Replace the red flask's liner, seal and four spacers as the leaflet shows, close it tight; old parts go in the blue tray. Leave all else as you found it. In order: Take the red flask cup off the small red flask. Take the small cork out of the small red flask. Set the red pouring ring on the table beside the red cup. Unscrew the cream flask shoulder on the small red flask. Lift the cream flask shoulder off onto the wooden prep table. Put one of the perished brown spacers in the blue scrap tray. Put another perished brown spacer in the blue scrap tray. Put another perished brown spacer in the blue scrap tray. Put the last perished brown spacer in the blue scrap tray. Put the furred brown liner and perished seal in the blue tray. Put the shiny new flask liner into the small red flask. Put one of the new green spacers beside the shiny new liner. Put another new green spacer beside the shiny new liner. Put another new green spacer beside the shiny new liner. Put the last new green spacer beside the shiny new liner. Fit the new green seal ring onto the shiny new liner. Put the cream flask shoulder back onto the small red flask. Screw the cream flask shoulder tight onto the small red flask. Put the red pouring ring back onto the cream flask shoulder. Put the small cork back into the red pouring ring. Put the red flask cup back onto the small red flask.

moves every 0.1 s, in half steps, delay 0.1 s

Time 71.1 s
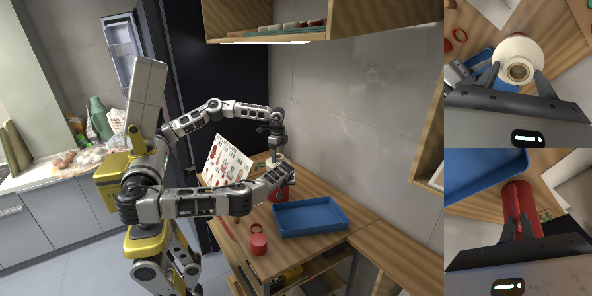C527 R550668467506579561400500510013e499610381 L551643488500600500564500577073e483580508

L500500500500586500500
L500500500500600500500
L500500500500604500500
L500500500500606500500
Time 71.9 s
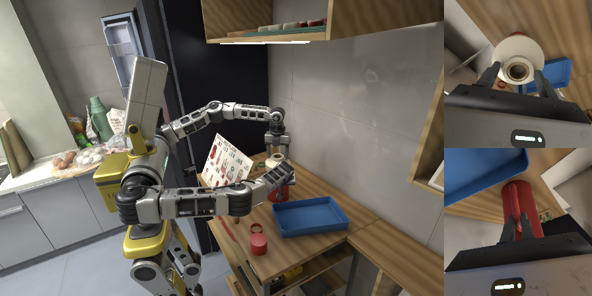C527 R550668467506579561400500510013e499610381 L551643488500600500582500443073e483584510

L500500500499606498500e499498504
L500500500499606498500
L500500500500606500500
L500502500501606502500
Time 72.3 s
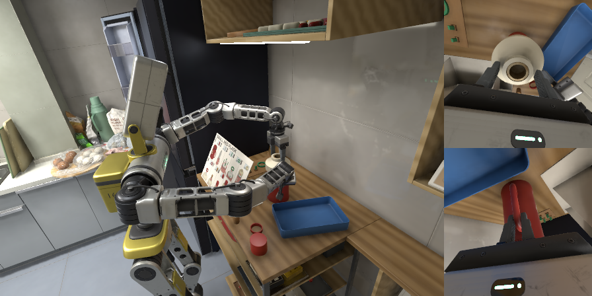C527 R550668467506579561400500510013e499610381 L551643488500600500515500401073e483584511

L500500500500606500500
L500500500500606500500
L501500502500606500500
L500500500500606500500
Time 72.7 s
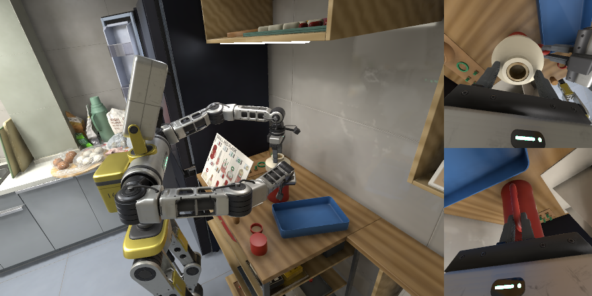C527 R550668467506579561400500510013e499610381 L551643488500600500439500421073e483586511

L500500500500606500500
L500500500500608500500
L500500500500606500500
L500500500500606500500
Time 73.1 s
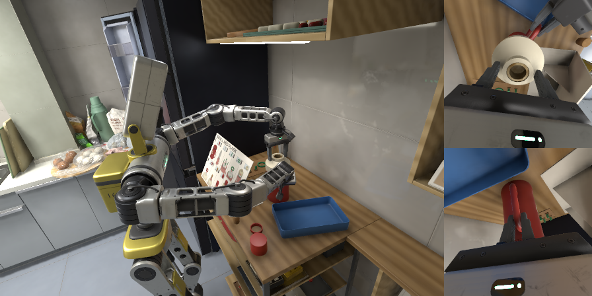C527 R550668467506579561400500510013e499610381 L551643488500600500400500490073e483588512

L499500498500606500500
L500500500500606500500e498498501
L500500500500606500500
L500500500500606500500
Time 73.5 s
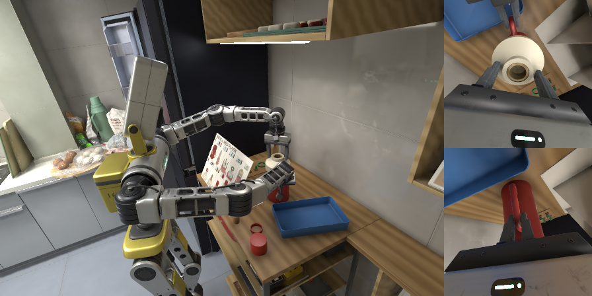C527 R550668467506579561400500510013e499610381 L551643488500600500424500565073e483588512

L500500500500606500500
L500500500500602500500
L500500500500582500500
L500500500500558500500
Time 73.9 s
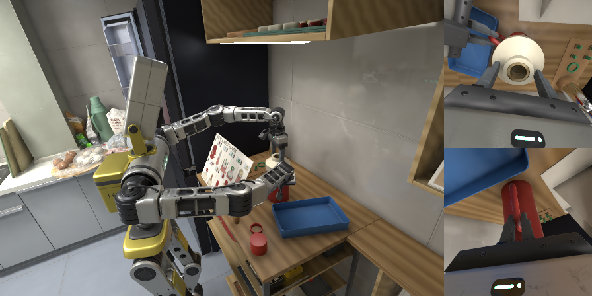C527 R550668467506579561400500510013e499610381 L551643488500600500492500600073e483589512

L500500500500530500500
L500500500500510500500
hold
hold
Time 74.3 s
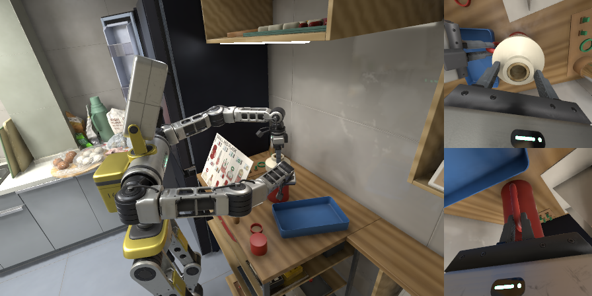C527 R550668467506579561400500510013e499610381 L551643488500600500512500599073e483590512

L500500500500498500460
L500500500500500500460
L500500500500500500460
L500500500500500500490
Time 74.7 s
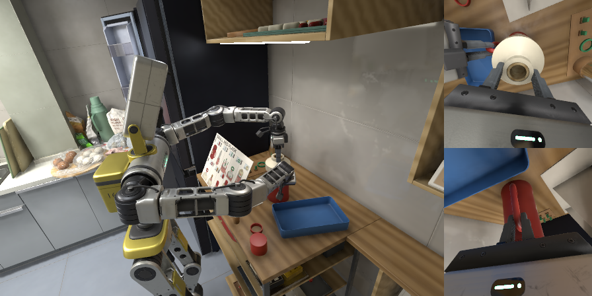C527 R550668467506579561400500510013e499610381 L551643488500600500512500599058e483590512

L500500500500494500490
L500500500500466500490
L500500500500434500500
L499500498500408500500
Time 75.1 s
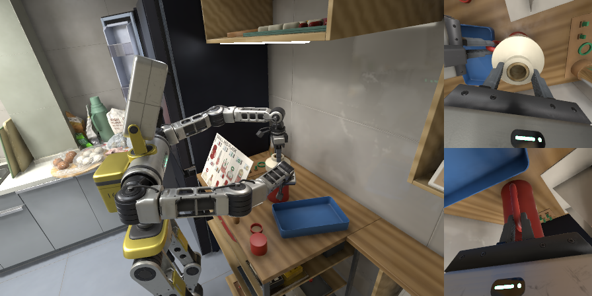C527 R550668467506579561400500510013e499610381 L551643488500600500493500600058e483589512

L500500500500392500500
L500500500500386500500e498490499
L500500500500386500500
L499500498500386500500
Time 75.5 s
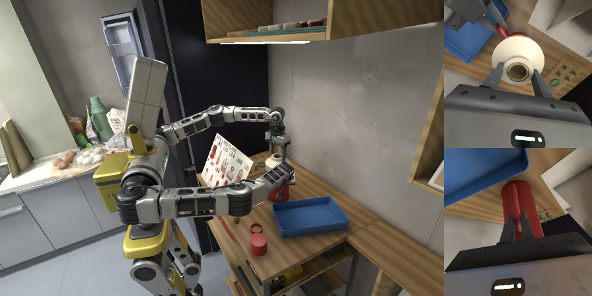C527 R550668467506579561400500510013e499610381 L551643488500600500423500563058e483588512

L499500498500386500500
L499500498500386500500
L500500500498386501500
L500500500498386501500
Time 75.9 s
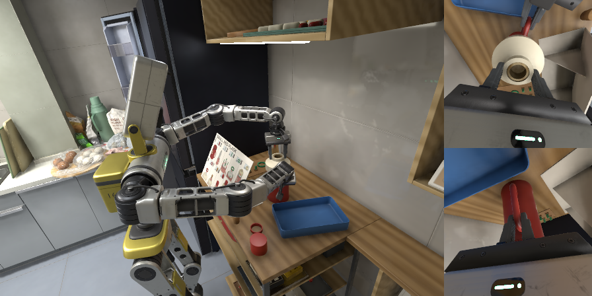C527 R550668467506579561400500510013e499610381 L551643488500600500402500482058e483587511

L499500498500384500500e499490496
L499500498500384500500
L500500500498386501500
L500500500498386501500
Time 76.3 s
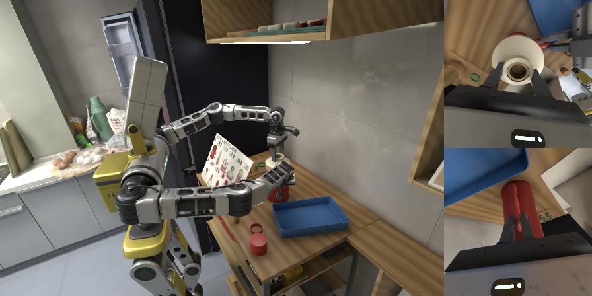C527 R550668467506579561400500510013e499610381 L551643488500600500452500412058e483585511

L499500498500386500500
L500500500500386500500
L500500500498386499500
L500500500499384498500e496486499
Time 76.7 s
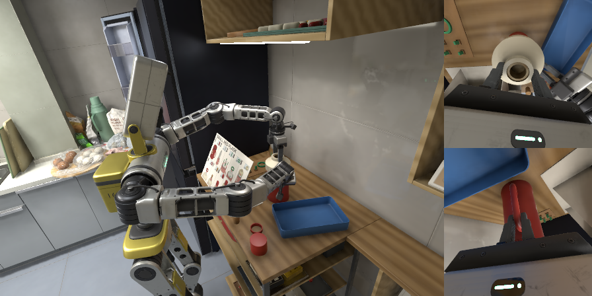C527 R550668467506579561400500510013e499610381 L551643488500600500536500407058e483584510

L500500500500384500500
L500500500500386500500
L500500500499386498500
L500500500499386498500
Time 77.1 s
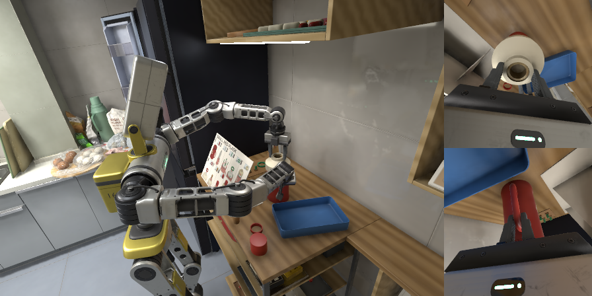C527 R550668467506579561400500510013e499610381 L551643488500600500595500468058e483582509

L500500500500386500500
L502500499500386500500
L500500500500390500500
L500500500500412500500
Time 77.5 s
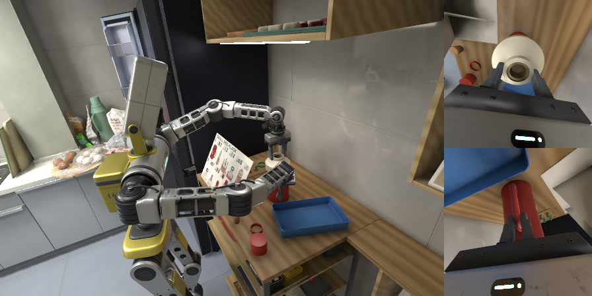C527 R550668467506579561400500510013e499610381 L551642488500600500585500552058e483581508

L500500500500440500500e498488494
L500500500500468500500
hold
hold
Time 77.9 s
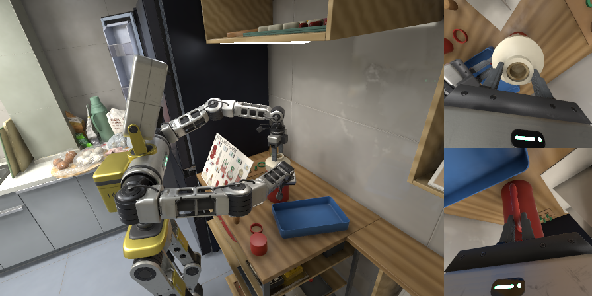C527 R550668467506579561400500510013e499610381 L551642488500600500559500580058e483579507

L500500500500500500515
hold
hold
hold
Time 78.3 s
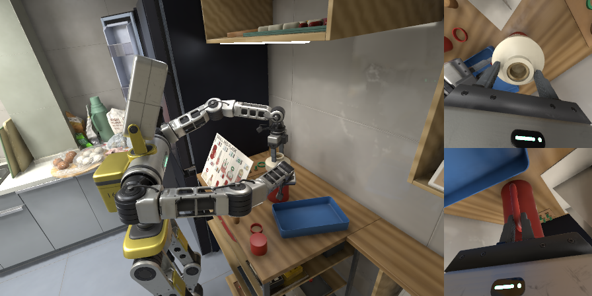C527 R550668467506579561400500510013e499610381 L551642488500600500559500581073e483579507

L500500500500506500500
L500500500500530500500
L500500500500556500500
L500500500500576500500
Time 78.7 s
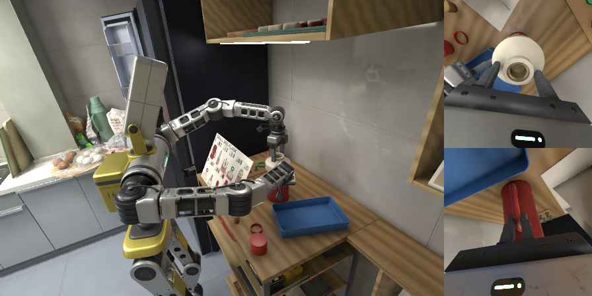C527 R550668467506579561400500510013e499610381 L551642488500600500571500570073e483580508

L500500500499590498500
L500500500500596500500
L500500500502596499500
L499500498500596500500
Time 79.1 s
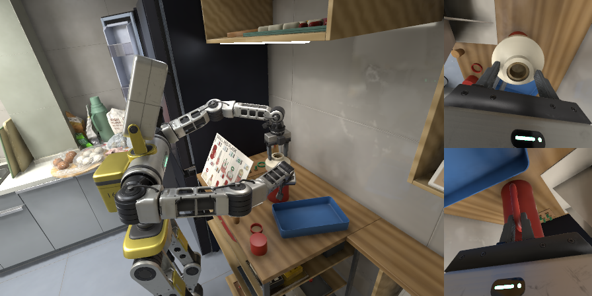C527 R550668467506579561400500510013e499610381 L551642488500600500600500509073e483582509

L500500500500596500500
L501500502500596500500
L500500500500596500500
L500500500500594500500
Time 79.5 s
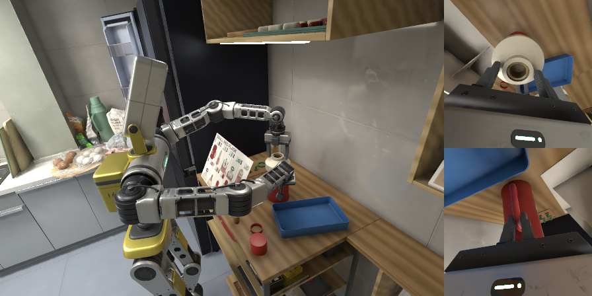C527 R550668467506579561400500510013e499610381 L551642488500600500580500440073e483583510

L500500500500596500500
L500500500500596500500
L500500500500592500500
L500500500500576500500
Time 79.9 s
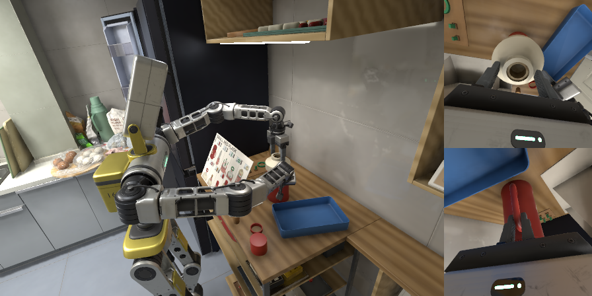C527 R550668467506579561400500510013e499610381 L551642488500600500520500402073e483585510

L500500500500556500500
L500500500499530498500
hold
L500500500500500500500
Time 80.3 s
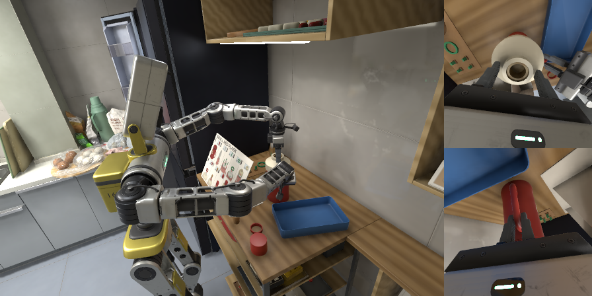C527 R550668467506579561400500510013e499610381 L551642488500600500485500401073e483585511

hold
hold
L500500500500500500460
L500500500500500500460
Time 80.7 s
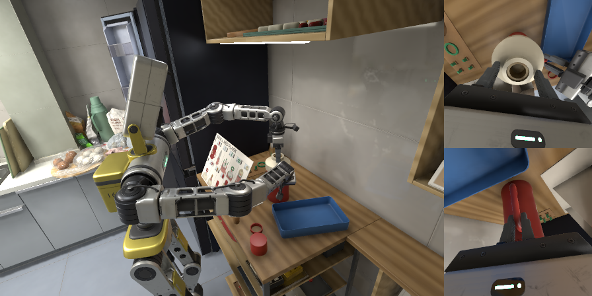C527 R550668467506579561400500510013e499610381 L551642488500600500485500401070e483585511

L500500500500500500460
L500500500500500500490
L500500500500494500490
L500500500500466500490
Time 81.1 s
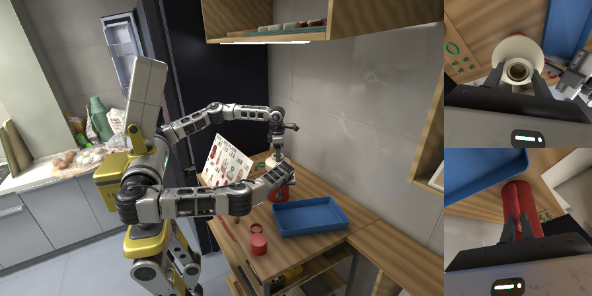C527 R550668467506579561400500510013e499610381 L551642488500600500485500401057e483585511

L500500500500436500500e498488494
L500500500500412500500
L500500500500396500500
L500498500500388500500
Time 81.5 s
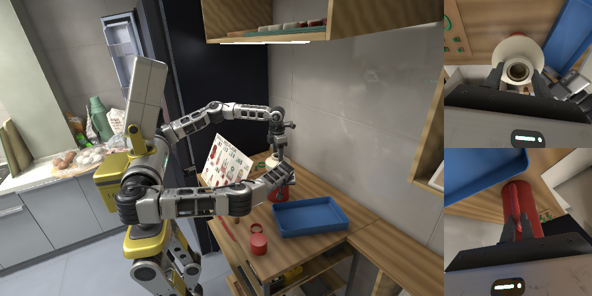C527 R550668467506579561400500510013e499610381 L551642488500600500548500412057e483583510

L500498500500388500500
L500498500500388500500
L500500500500388500500
L500500500500388500500
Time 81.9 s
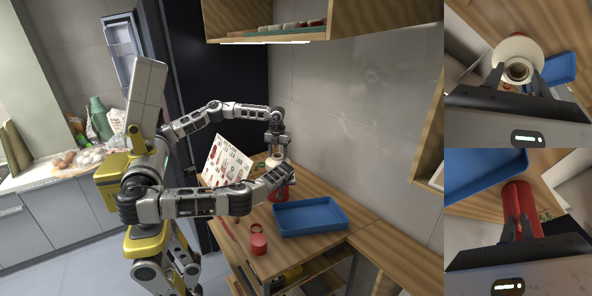C527 R550668467506579561400500510013e499610381 L551642488500600500595500469057e483582509

L500500500500394500500
L500500500500416500500
L500498500500442500500
L500496500500468500500
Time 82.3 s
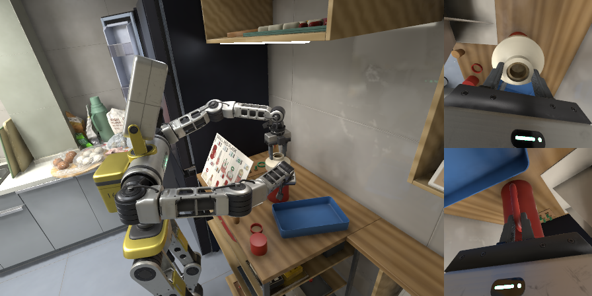C527 R550668467506579561400500510013e499610381 L551642488500600500591500542057e483581508

L500494500
hold
hold
hold
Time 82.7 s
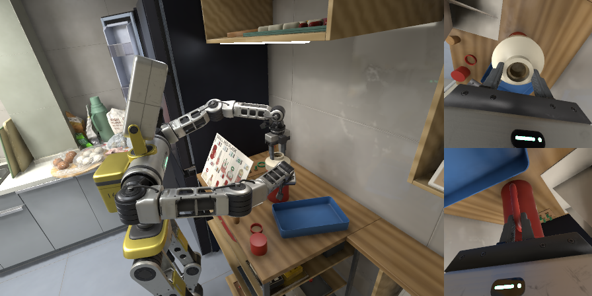C527 R550668467506579561400500510013e499610381 L551641488500600500589500546057e483581508

R500500500500500500528 L500482500
L500466500
L499456498
R499498498 L499456498
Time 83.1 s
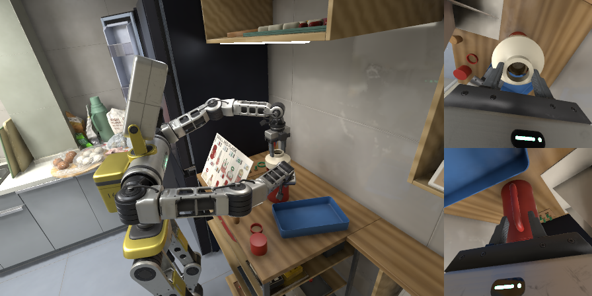C527 R550668467506579561400500510041e499610381 L551635488500600500589500546057e482578508

R499486488 L500454500
R498470478 L500454500
R496460470 L500452500500502500500
R495458466 L497452505500508500500
